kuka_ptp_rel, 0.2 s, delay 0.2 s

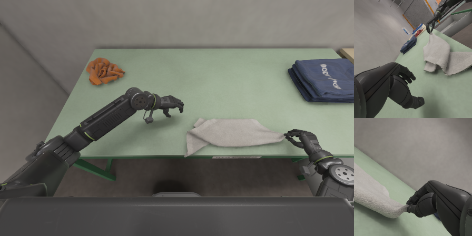R joints -20 16 48 98 92 -52 -65, 384 -481 857, 61 14 -78, 79 0 62, 0, tips 11 33 105, 19 43 106, 4 44 107, -11 39 102, -23 40 92. L joints 37 32 -54 100 69 -49 -26, 488 8 882, 9 -25 -96, -33 91 -26, 44, tips 13 -11 104, 18 -67 105, 3 -68 105, -10 -68 102, -23 -69 91. Torso joints 755. Base. Head 0 57. Camera 122 -1 1411, 54 0 -84, 0 -100 0

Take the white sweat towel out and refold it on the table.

R: PTP_REL {A1 -0.01, A2 -0.01, A3 -0.02, A4 0.05, A5 -0.03, A6 0.02, A7 0.03}
L: PTP_REL {A1 -1.86, A2 -2.35, A3 -0.71, A4 -1.90, A5 2.70, A6 4.04, A7 -5.44}
L: GRIP(43.9)
